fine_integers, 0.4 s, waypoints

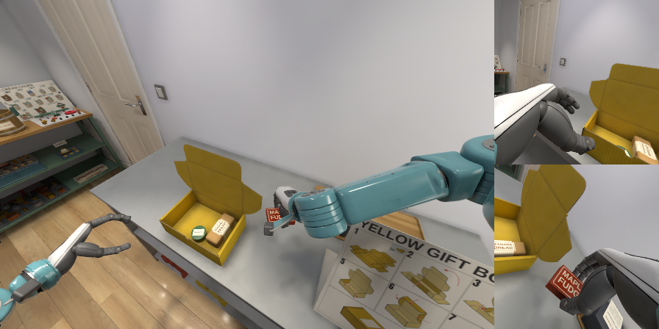R 410 -120 175, 9 0 -100, 100 3 9, 45, tips 15 14 125, 21 75 125, 4 74 125. L 382 325 162, 42 -74 -52, -91 -34 -24, 62, tips 15 -9 125, 21 -86 125, 4 -85 125. Base. Camera 129 -5 603, 77 -4 -63, -5 -100 0
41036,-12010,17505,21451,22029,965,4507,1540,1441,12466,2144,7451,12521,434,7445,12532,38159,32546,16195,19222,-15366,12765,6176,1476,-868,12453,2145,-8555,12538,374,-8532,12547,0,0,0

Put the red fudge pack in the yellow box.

38432,-3507,16016,19163,24197,1067,3035,1595,2567,12352,2123,6772,12423,437,6954,12424,38171,32563,16187,19220,-15362,12767,6158,1486,-907,12420,2148,-8535,12538,375,-8597,12549,-1,25,0
